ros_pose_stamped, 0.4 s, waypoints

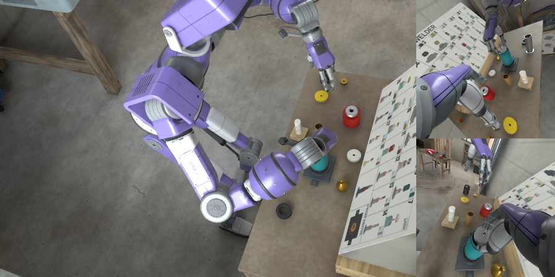R 435 -52 131, -17 10 -98, 35 94 4, 36, tips 15 20 124, 25 72 126, 6 71 125, -10 43 55. L 382 188 181, 0 1 -100, -71 71 1, 96, tips 15 11 123, 23 -101 126, 6 -105 125, -10 -40 66. Base. Camera 709 -817 1527, -38 42 -82, 91 35 -23
right_pose: {position: {x: 0.4353, y: -0.0524, z: 0.1315}, orientation: {x: -0.174, y: -0.980, z: -0.037, w: 0.091}}
right_gripper: {position: 0.0364}
right_thumb: {thumb_x: 0.0151, thumb_y: 0.0200, thumb_z: 0.1242}
right_index: {index_x: 0.0245, index_y: 0.0716, index_z: 0.1256}
right_middle: {middle_x: 0.0063, middle_y: 0.0711, middle_z: 0.1249}
right_ring: {ring_x: -0.0101, ring_y: 0.0431, ring_z: 0.0553}
left_pose: {position: {x: 0.3820, y: 0.1878, z: 0.1813}, orientation: {x: -0.383, y: 0.924, z: 0.003, w: 0.000}}
left_gripper: {position: 0.0960}
left_thumb: {thumb_x: 0.0150, thumb_y: 0.0109, thumb_z: 0.1234}
left_index: {index_x: 0.0235, index_y: -0.1006, index_z: 0.1259}
left_middle: {middle_x: 0.0061, middle_y: -0.1049, middle_z: 0.1255}
left_ring: {ring_x: -0.0100, ring_y: -0.0404, ring_z: 0.0660}
base: {forward: 0.0000, left: 0.0000, turn_left: 0.000}

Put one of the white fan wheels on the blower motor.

right_pose: {position: {x: 0.4352, y: -0.0524, z: 0.1315}, orientation: {x: -0.170, y: -0.980, z: -0.032, w: 0.093}}
right_gripper: {position: 0.0417}
right_thumb: {thumb_x: 0.0150, thumb_y: 0.0171, thumb_z: 0.1243}
right_index: {index_x: 0.0246, index_y: 0.0752, index_z: 0.1257}
right_middle: {middle_x: 0.0063, middle_y: 0.0745, middle_z: 0.1249}
right_ring: {ring_x: -0.0101, ring_y: 0.0431, ring_z: 0.0552}
left_pose: {position: {x: 0.3769, y: 0.2023, z: 0.1440}, orientation: {x: -0.350, y: 0.937, z: 0.003, w: 0.000}}
left_gripper: {position: 0.0642}
left_thumb: {thumb_x: 0.0151, thumb_y: -0.0097, thumb_z: 0.1244}
left_index: {index_x: 0.0233, index_y: -0.0869, index_z: 0.1255}
left_middle: {middle_x: 0.0061, middle_y: -0.0836, middle_z: 0.1254}
left_ring: {ring_x: -0.0100, ring_y: -0.0401, ring_z: 0.0655}
base: {forward: -0.0001, left: 0.0002, turn_left: 0.000}
